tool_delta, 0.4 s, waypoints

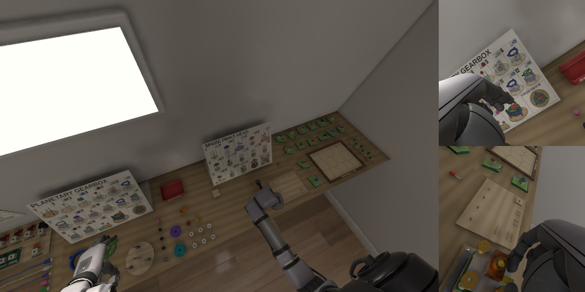R 254 858 192, -17 98 -2, 96 17 20, 4, tips 15 33 109, 22 60 110, 5 44 74, -11 40 66, -27 37 59. L -380 691 -34, 0 100 0, 47 0 -88, 96, tips 15 12 123, 26 -105 124, 5 -106 125, -16 -106 122, -40 -102 103. Base. Head -28 58. Camera 961, 0 85 53, 100 0 0

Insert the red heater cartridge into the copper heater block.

R498498491500500500501t500500500i499500500m500500500r500500500l500500500 L500500500 B500500500 E502500
